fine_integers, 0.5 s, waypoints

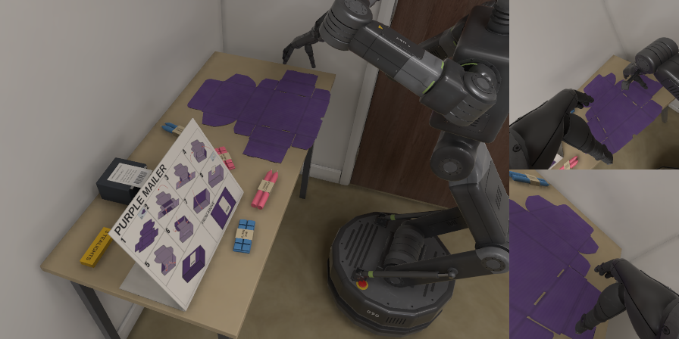R 612 -247 884, 0 0 -100, 98 22 1, 96, tips 15 -12 123, 21 106 124, 4 106 125, -13 107 122, -28 104 102. L 429 -82 1121, 0 0 -100, -100 0 0, 96, tips 15 12 123, 21 -106 124, 4 -106 125, -13 -107 122, -28 -104 102. Base. Camera 77 1138 1769, 33 -62 -71, -88 -48 1
61195,-24680,88417,19579,24533,70,9600,1495,-1203,12307,2110,10564,12424,395,10633,12533,-1254,10668,12163,-2816,10436,10223,42863,-8223,112120,22229,-22198,14,9600,1507,1198,12309,2109,-10569,12422,398,-10624,12529,-1254,-10686,12156,-2815,-10441,10220,0,0,0

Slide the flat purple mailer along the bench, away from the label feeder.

61243,-24575,88410,19568,24526,29,9600,1492,-1200,12307,2112,10562,12425,393,10631,12533,-1256,10666,12164,-2816,10434,10224,42926,-8054,112105,22230,-22197,-15,9600,1507,1198,12309,2109,-10569,12422,398,-10624,12529,-1254,-10686,12156,-2815,-10441,10220,-1801,-4181,-23
